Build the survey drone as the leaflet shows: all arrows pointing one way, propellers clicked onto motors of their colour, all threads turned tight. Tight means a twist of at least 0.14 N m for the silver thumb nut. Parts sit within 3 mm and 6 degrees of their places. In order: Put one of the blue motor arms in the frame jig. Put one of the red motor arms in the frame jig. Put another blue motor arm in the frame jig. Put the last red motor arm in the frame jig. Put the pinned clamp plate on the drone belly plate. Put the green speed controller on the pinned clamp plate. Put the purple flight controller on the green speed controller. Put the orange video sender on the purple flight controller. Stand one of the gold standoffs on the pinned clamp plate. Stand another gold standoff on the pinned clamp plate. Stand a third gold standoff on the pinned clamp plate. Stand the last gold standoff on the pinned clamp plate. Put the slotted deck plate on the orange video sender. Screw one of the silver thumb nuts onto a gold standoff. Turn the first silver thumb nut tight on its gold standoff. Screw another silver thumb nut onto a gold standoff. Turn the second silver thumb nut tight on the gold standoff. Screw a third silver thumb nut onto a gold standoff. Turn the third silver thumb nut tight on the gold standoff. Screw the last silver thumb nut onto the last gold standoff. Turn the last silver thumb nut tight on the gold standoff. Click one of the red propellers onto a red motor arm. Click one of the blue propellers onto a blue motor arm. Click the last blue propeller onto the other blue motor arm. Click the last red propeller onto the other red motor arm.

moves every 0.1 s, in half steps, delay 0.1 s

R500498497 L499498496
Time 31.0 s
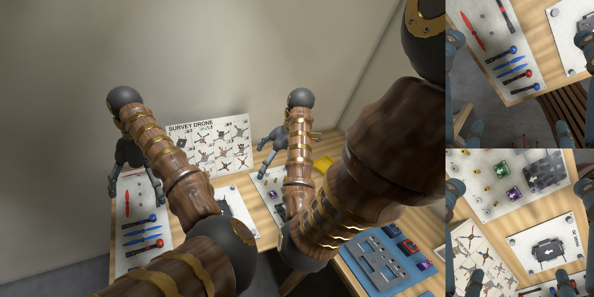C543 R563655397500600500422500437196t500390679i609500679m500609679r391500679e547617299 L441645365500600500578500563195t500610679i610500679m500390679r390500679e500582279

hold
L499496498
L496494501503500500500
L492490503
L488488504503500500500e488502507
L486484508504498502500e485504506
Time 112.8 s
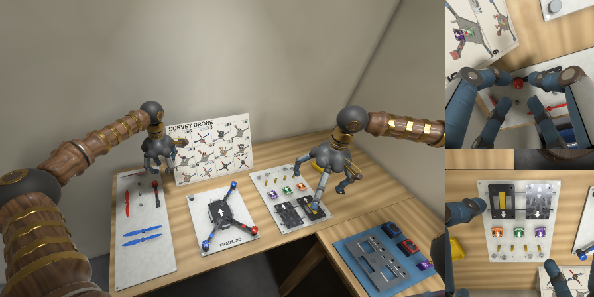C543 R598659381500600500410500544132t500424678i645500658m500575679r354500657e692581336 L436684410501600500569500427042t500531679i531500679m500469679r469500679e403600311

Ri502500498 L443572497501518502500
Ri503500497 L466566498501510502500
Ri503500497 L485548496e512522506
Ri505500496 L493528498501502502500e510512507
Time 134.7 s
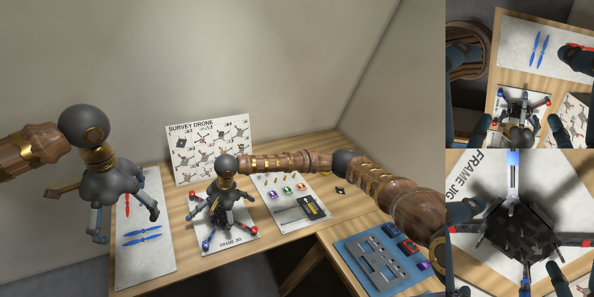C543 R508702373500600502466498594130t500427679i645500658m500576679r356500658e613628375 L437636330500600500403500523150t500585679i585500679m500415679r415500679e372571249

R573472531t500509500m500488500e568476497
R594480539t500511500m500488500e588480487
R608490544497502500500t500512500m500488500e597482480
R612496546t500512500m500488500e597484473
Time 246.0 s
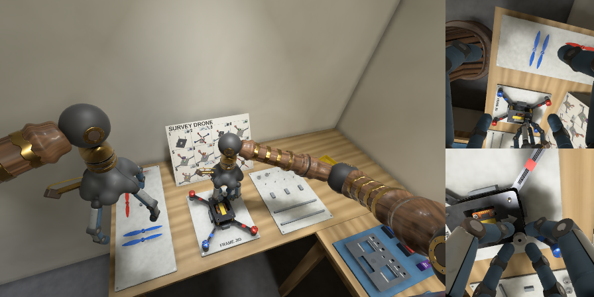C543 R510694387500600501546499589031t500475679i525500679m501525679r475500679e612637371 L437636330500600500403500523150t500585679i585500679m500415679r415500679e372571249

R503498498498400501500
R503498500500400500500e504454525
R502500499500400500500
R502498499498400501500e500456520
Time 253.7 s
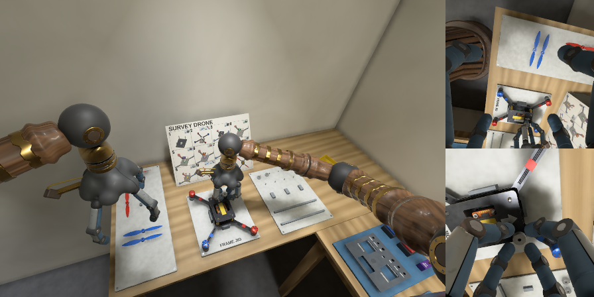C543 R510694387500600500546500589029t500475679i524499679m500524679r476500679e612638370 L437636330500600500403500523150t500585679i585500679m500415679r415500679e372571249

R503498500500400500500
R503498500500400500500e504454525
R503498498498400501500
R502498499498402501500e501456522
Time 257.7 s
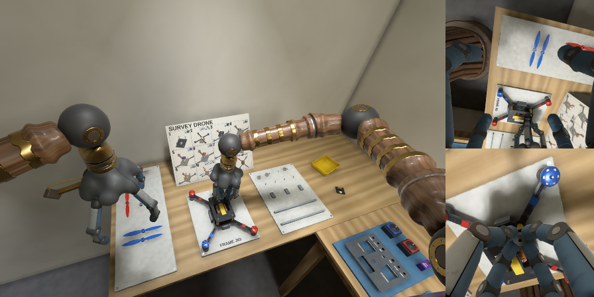C543 R510695387500600500555500416015t500483679i517499678m500517678r483501678e611596386 L437636330500600500403500523150t500585679i585500679m500415679r415500679e372571249

R502498499500598500500r510498495
R502498499500598500500e504526495
R502498499500596500500
R502498499500596500500e501526494
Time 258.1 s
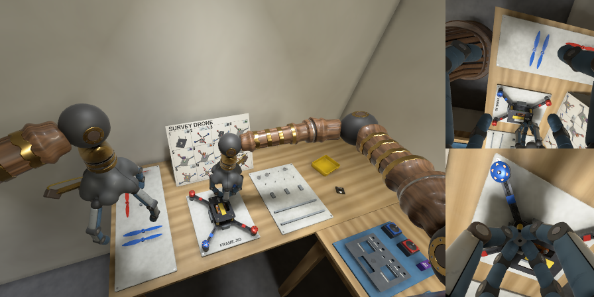C543 R510695387500600500483500401015t500483678i517500678m500517678r483500678e612602385 L437636330500600500403500523150t500585679i585500679m500415679r415500679e372571249

R503498498500596500500
R503498498500596500500e498526494
R502498499500596500500
R502498499500596500500
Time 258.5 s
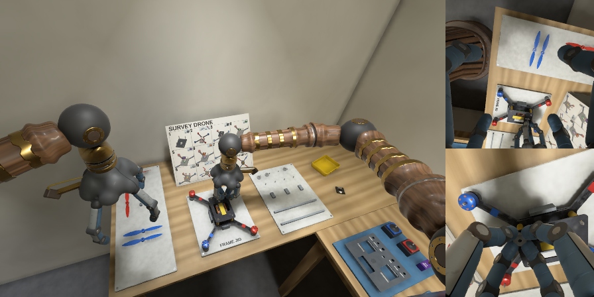C543 R510695387500600500421500438015t500483678i517500678m500517678r483500678e614608383 L437636330500600500403500523150t500585679i585500679m500415679r415500679e372571249

R503498498500596500500e498530491
R503500498502596499500
R502498499500596500500
R502498499500596500500e499536488
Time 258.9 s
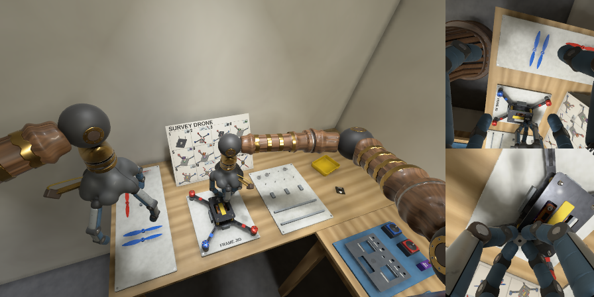C543 R510695387500600500400500508015t500483678i517500678m500517678r483500678e614615381 L437636330500600500403500523150t500585679i585500679m500415679r415500679e372571249

R502498499500596500500
R502498499500596500500e498534487
R503498498501596502500
R503500498502596499500e496538485
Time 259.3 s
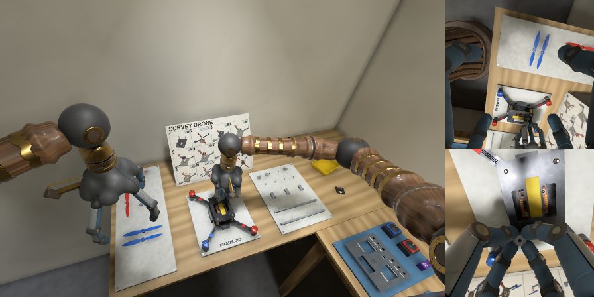C543 R510695387500600500432500573015t500483678i517500678m500517678r483500678e615623377 L437636330500600500403500523150t500585679i585500679m500415679r415500679e372571249

R502498499500596500500
R502498499500598500500i490502495r511497495e493542480
R502500499500600500500
R502500499502600499500e490542477
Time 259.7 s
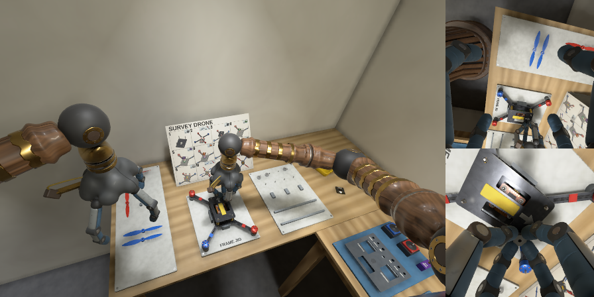C543 R510695387500600499500501600015t500483678i517500678m500517678r483500679e613633373 L437636330500600500403500523150t500585679i585500679m500415679r415500679e372571249

R503498498502600499500
R503500498501600502500e489542476
R502500499501602502500
R502498499502602499500e481546472
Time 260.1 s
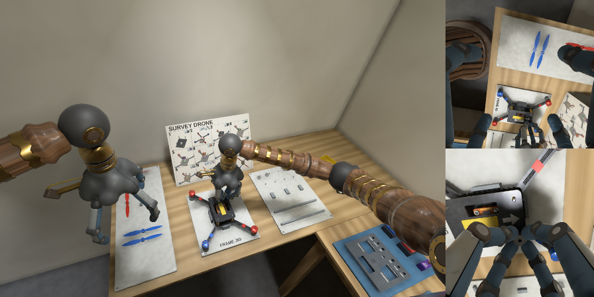C543 R510695387500600499570501571015t500483678i517500678m500517678r483500679e611643367 L437636330500600500403500523150t500585679i585500679m500415679r415500679e372571249

R502500499502602499500i491502495m499491495r509498494e478542471
R502498499502574499500t500503498i496501498m499496498r504499498
R502496499500530500500t500499500i501500500m500501500r499500500
R503496498
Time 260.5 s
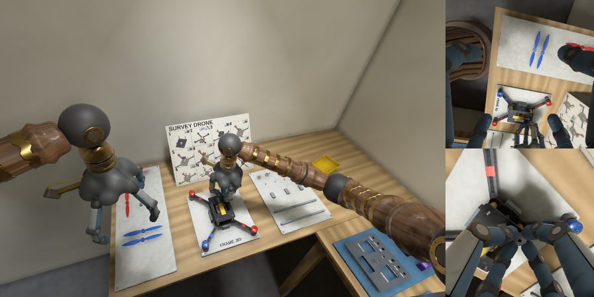C543 R510695387500600499597500526016t500482678i518500678m500518679r482500679e608650362 L437636330500600500403500523150t500585679i585500679m500415679r415500679e372571249

R503496498501500502500t500498500i502500500m500501500r499500500
Rt500498500i502500500m500502500r498500500
Rt500496500i504500500m500504500r496500500
Rt500495500i505500500m500505500r494500500
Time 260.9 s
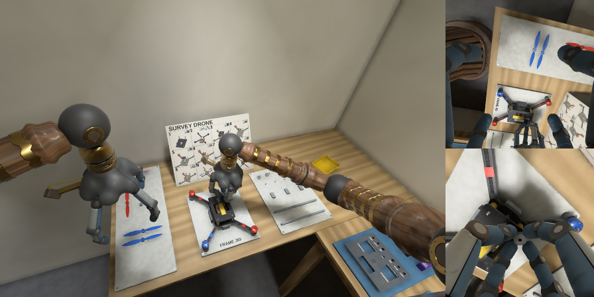C543 R510695387500600500597500526022t500479679i521500679m500520679r480500679e609650362 L437636330500600500403500523150t500585679i585500679m500415679r415500679e372571249

R503498500500482500500i504500500
R503498500500442500500e508468527
R502496499500408500500
R502496499500398500500e512450533
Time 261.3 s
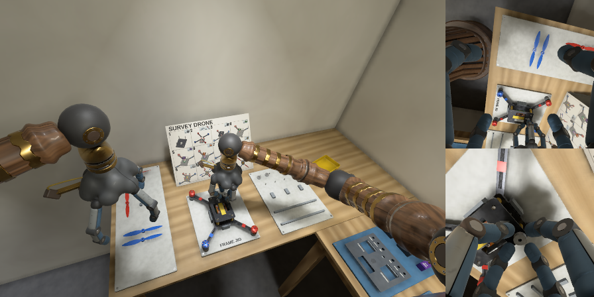C543 R510694387500600500579500561029t500476679i525500679m500524679r475500679e611644366 L437636330500600500403500523150t500585679i585500679m500415679r415500679e372571249

R503498498500398500500
R504498499500400500500e512452529
R502498499498400501500
R502498499498400501500e506452525
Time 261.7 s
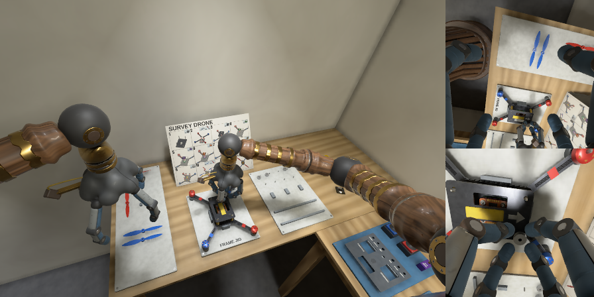C543 R510694387500600500513500599029t500476679i525500679m500524679r475500679e613634373 L437636330500600500403500523150t500585679i585500679m500415679r415500679e372571249

R502498499498400501500
R503496500500402500500
R504498499500402500500e500458520
R503498498498404501500
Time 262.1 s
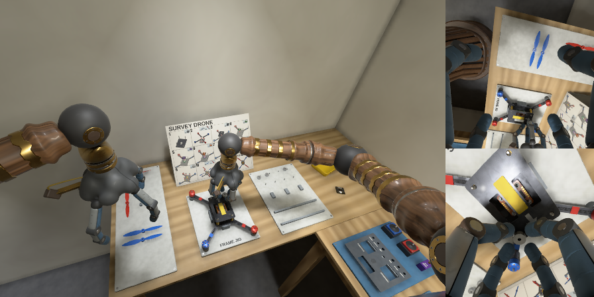C543 R510694387500600500441500581029t500476679i525500679m500524679r475500679e614624377 L437636330500600500403500523150t500585679i585500679m500415679r415500679e372571249

R502498499498404501500e498462517
R502498499500404500500
R502498499500404500500
R503498498500404500500e497464512
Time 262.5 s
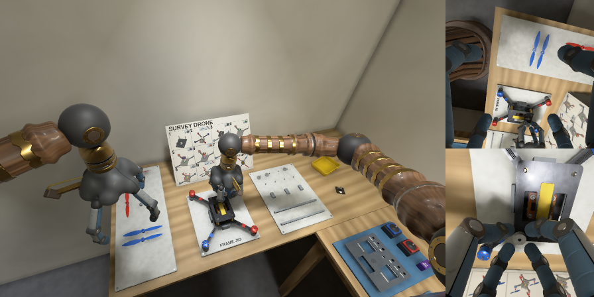C543 R510694387500600500402500520029t500476679i525500679m500524679r475500679e614616381 L437636330500600500403500523150t500585679i585500679m500415679r415500679e372571249

R504498499500404500500
R503498500500404500500e496466511
R502500499500404500500
R502498499500404500500e494470509
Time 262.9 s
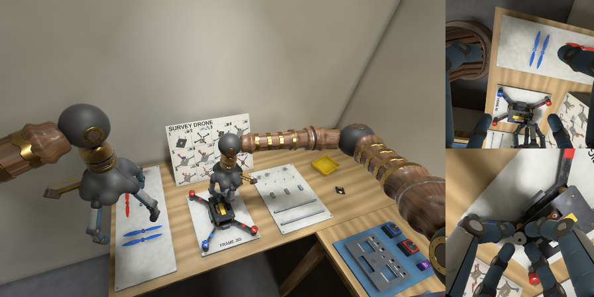C543 R510694387500600500415500448029t500476679i525500679m500524679r475500679e613608383 L437636330500600500403500523150t500585679i585500679m500415679r415500679e372571249

R503498498500404500500
R504496499500404500500e493472508
R503498498498404501500
R502498499500404500500e495474506
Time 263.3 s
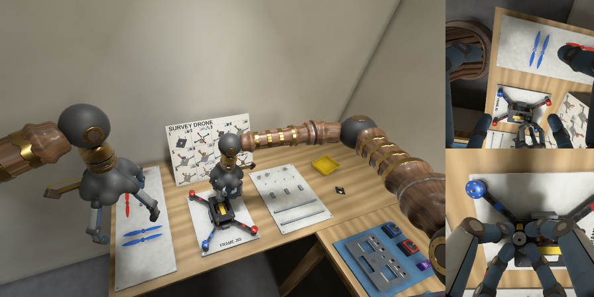C543 R511694387500600500472500404029t500476679i525500679m500524679r475500679e613602385 L437636330500600500403500523150t500585679i585500679m500415679r415500679e372571249

R502500499500404500500
R503498500500404500500e489476506
R502498499500406500500
R503498498500406500500e494476505
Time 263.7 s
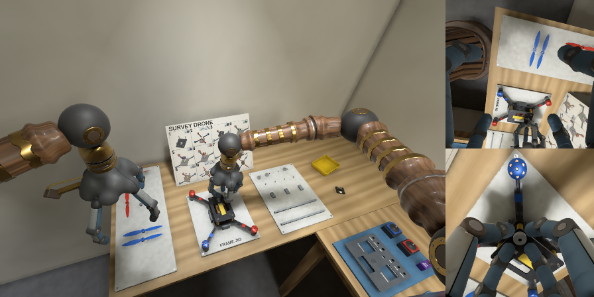C543 R510694387500600500544500410029t500476679i525500679m500524679r475500679e611596386 L437636330500600500403500523150t500585679i585500679m500415679r415500679e372571249

R503500498498404501500
R503500500498406501500
R504500499500412500500e492482503
R503500498501444502500
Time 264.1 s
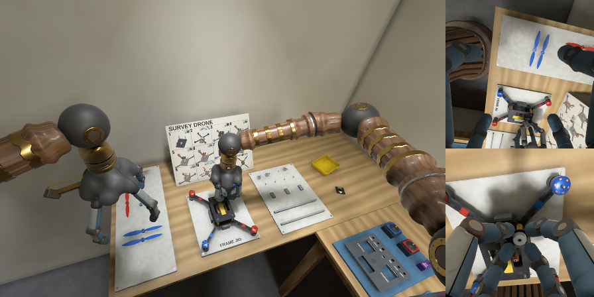C543 R511695387500600500592500461029t500476679i525500679m500524679r475500679e610592387 L437636330500600500403500523150t500585679i585500679m500415679r415500679e372571249

R502498499501480502500
hold
hold
R502498499500498500500t500502500i498500500m500498500r502500500
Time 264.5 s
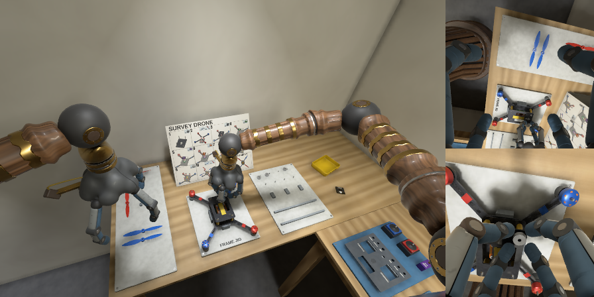C543 R510695387500600500595500469029t500476679i525500679m500524679r475500679e610591387 L437636330500600500403500523150t500585679i585500679m500415679r415500679e372571249

R500498497500494500500t500504500i496500500m500495500r505500500
Rt500504500i496500500r505500500
R503500498500500500500t500504500i495500500m500495500r505500500
R504500499500502500500t500504500i495500500m500495500r506500500
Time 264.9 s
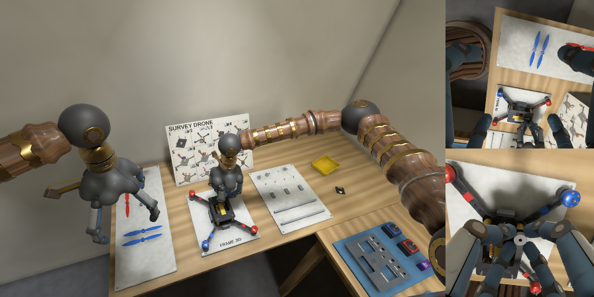C543 R510695387500600500596500472021t500480679i521500679m500520679r480500679e609591387 L437636330500600500403500523150t500585679i585500679m500415679r415500679e372571249

R504498499500504500500t500504500i495500500m500495500r506500500
R502498499t500499500i500501500m500499500r503500500
R502500499500510500500t500503498i495500497m500495497r505500497
R502500499500542500500t500506496i491500494m500490494r509500494
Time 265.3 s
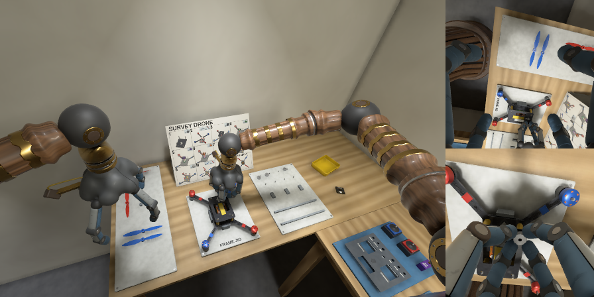C543 R510695387500600500594500467018t500481679i520500679m500519680r482500680e609591387 L437636330500600500403500523150t500585679i585500679m500415679r415500679e372571249

R503500500500578500500m500491495e503518498
R504500499500594500500i491501495m499491495r509499495
R504498499500596500500t500506497i491502495m499490494r510498494
R504498499501596502500i490502495m499489494r512498494e502522496
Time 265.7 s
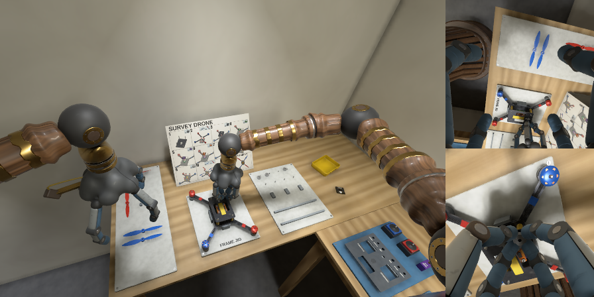C543 R510695387500600499555499416015t500482678i518498678m501517678r483501679e611596386 L437636330500600500403500523150t500585679i585500679m500415679r415500679e372571249

R502498499503596500500i490503495
R502498499500596500500t500506497m498489494
R504498499500596500500r511497494e504524495
R503498498500596500500
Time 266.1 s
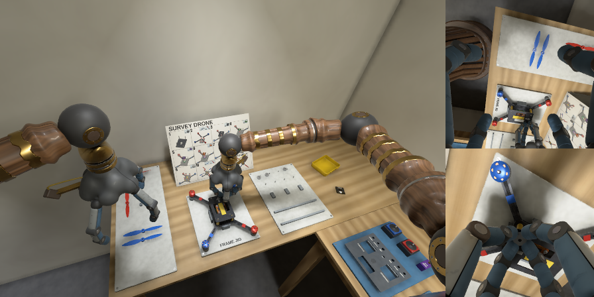C543 R510695387500600500484500401015t500482678i518499678m501517678r483501679e613601385 L437636330500600500403500523150t500585679i585500679m500415679r415500679e372571249

R503498498500596500500e498528494
R502498499500596500500
R502498499500596500500e495528494
R503498498500596500500
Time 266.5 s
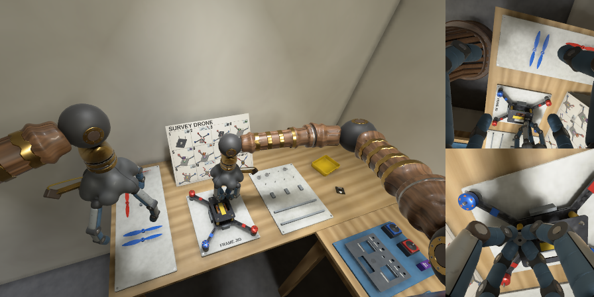C543 R510695387500600500422500438015t500482678i518499678m500517678r483500679e614607383 L437636330500600500403500523150t500585679i585500679m500415679r415500679e372571249

R503498498500596500500e501530492
R503500498500596500500
R502498499500596500500
R502498499500596500500e499534488
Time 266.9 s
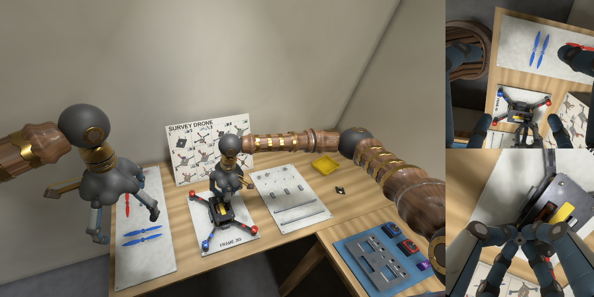C543 R511695387500600500400500507015t500482678i518499678m500517678r483500679e614615381 L437636330500600500403500523150t500585679i585500679m500415679r415500679e372571249

R502498499500596500500
R503500498500596500500e498534487
R503500498500596500500
R502498499500596500500
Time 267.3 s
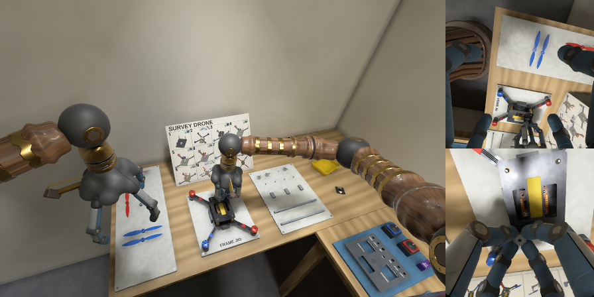C543 R511695387500600500431500573015t500482678i518499678m500517678r483500679e614623378 L437636330500600500403500523150t500585679i585500679m500415679r415500679e372571249

R502498499500596500500i490503495m498490494r512497493e495538484
R503500498500598500500
R503498498502600499500e493542480
R502498499502600499500
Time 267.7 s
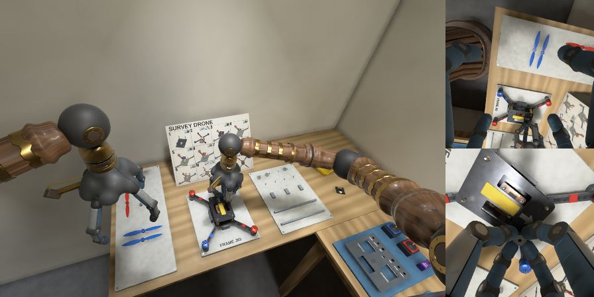C543 R511695387500600499500501600015t500482678i518499678m500517678r483500678e614632373 L437636330500600500403500523150t500585679i585500679m500415679r415500679e372571249

R502500499501600502500e490542477
R502498499501600502500
R502500499502602499500m497490495r513494493e485544474
R502500499502604499500
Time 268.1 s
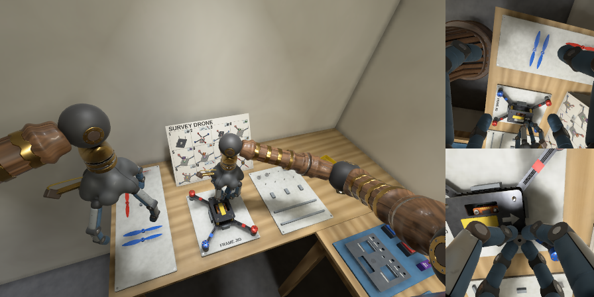C543 R511695387500600499570500571015t500482678i518500678m500517678r483500678e611642368 L437636330500600500403500523150t500585679i585500679m500415679r415500679e372571249

R502498499500602500500i491502496m498491496r511497494e482546469
R503498498501572502500t500503498i496501498m500496498r505499497
R503496498503530500500t500499500i500499500m501500500r500501500
Ri501500500m500501500r499500500
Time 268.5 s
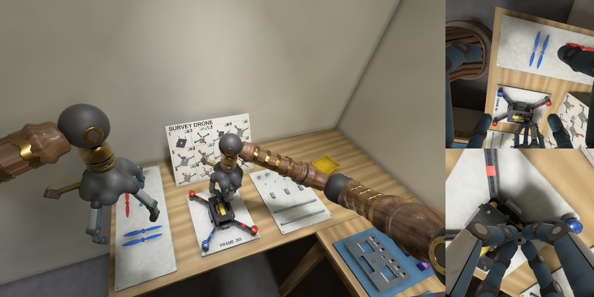C543 R511695387500600500597500526017t500481678i518500678m500517678r482500679e609650362 L437636330500600500403500523150t500585679i585500679m500415679r415500679e372571249

Rt500498500i502500500m500502500r499500500
Ri502500499m500502499r498500499
Rt500496499i504500499m500504499r496500499
R502498499t500497500i503500500
Ri503500500m500504500r496500500
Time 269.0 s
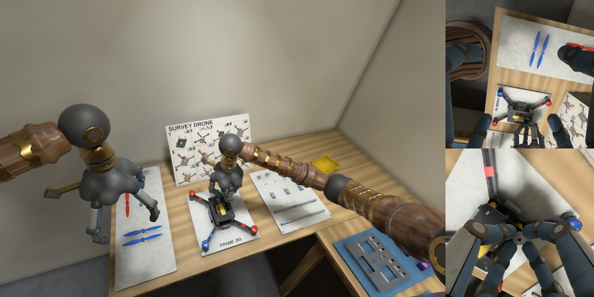C543 R511695387500600500596500526023t500478678i521499678m500520678r479500678e609649363 L437636330500600500403500523150t500585679i585500679m500415679r415500679e372571249

R502498499500468500500t500499501i502500501m500503501r497500501e504480515
R503496498500424500500t500499501
R504496499500402500500i502500501e514450535
R502498499498398501500t500499500
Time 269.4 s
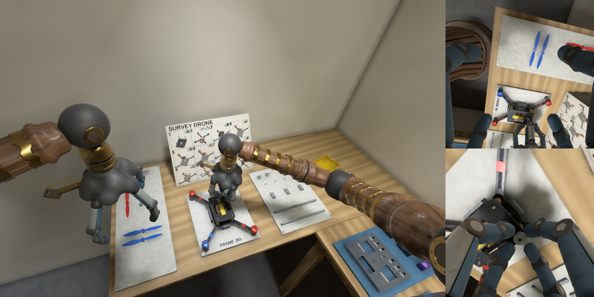C543 R511694387500600500580500560028t500476679i524499678m500524678r476500679e611643367 L437636330500600500403500523150t500585679i585500679m500415679r415500679e372571249

R502498499498398501500e507452530
R503498498500400500500
R503498500500400500500e505452526
R502498499498400501500m500501500
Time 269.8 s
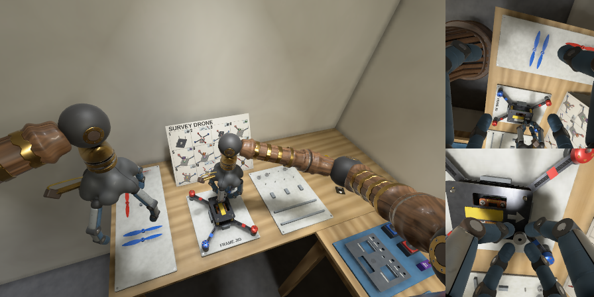C543 R510694387500600501515499599029t500475679i525499679m500524678r476500679e614632373 L437636330500600500403500523150t500585679i585500679m500415679r415500679e372571249

R502498499498400501500e502454523
R503498498500402500500
R504496499500404500500
R502498499500404500500e498462517
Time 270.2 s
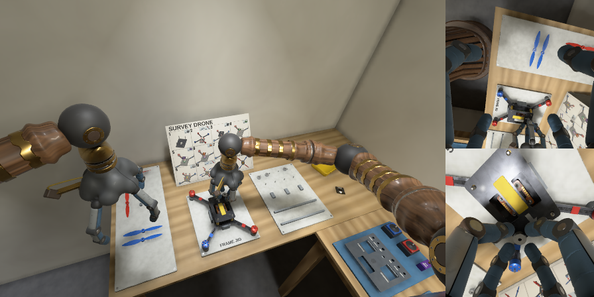C543 R510694387500600500442500581030t500475679i525499679m500525678r476500679e615623378 L437636330500600500403500523150t500585679i585500679m500415679r415500679e372571249

R502500499500404500500
R503498500500404500500e496462515
R504498499497404500500
R503498498500404500500e494466512
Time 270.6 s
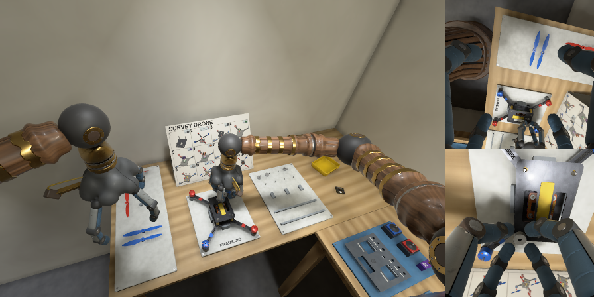C543 R510694387500600500402500521030t500475679i525499679m500525678r476500679e614615381 L437636330500600500403500523150t500585679i585500679m500415679r415500679e372571249

R502498499500404500500
R503496500500404500500
R502498499498406501500e494470509
R503498498500404500500
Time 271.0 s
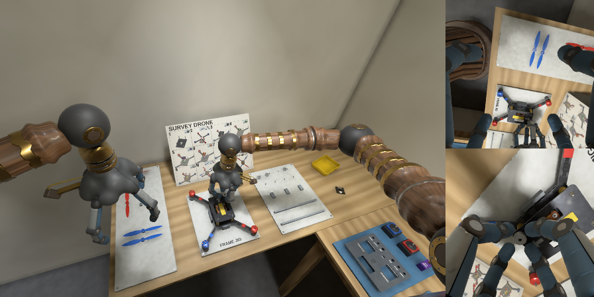C543 R510694387500600500414500449030t500475679i525499679m500525678r476500679e614607383 L437636330500600500403500523150t500585679i585500679m500415679r415500679e372571249

R503498498500404500500
R503498498500404500500e493472508
R503500500500404500500
R502498499500404500500e492476506
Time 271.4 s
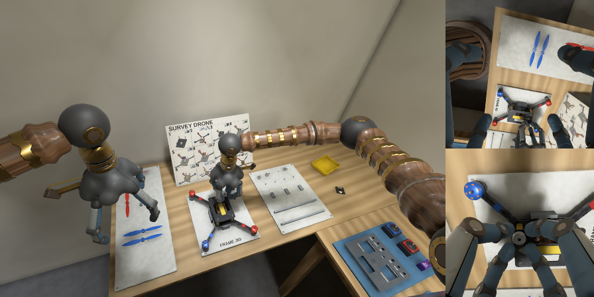C543 R511694387500600500471500404030t500475679i525499679m500525678r476500679e612601385 L437636330500600500403500523150t500585679i585500679m500415679r415500679e372571249

R502498499500404500500
R503498500500404500500e494478505
R503498498498404501500
R503498498498404501500e491478504
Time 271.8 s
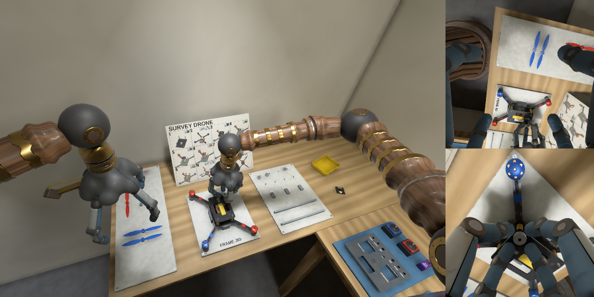C543 R510694387500600500543500410030t500475679i525499679m500525678r476500679e611596386 L437636330500600500403500523150t500585679i585500679m500415679r415500679e372571249

R503500498501404502500
R503500500501406502500
R502500499500424500500e490488503
R503500498500462500500
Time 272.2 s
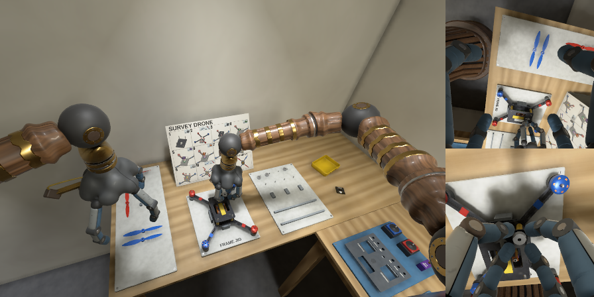C543 R510695387500600500592500460030t500475679i525499679m500525678r476500679e610592387 L437636330500600500403500523150t500585679i585500679m500415679r415500679e372571249

R503498498500490500500
hold
hold
Rt500505500i495501500m500496500r505500500
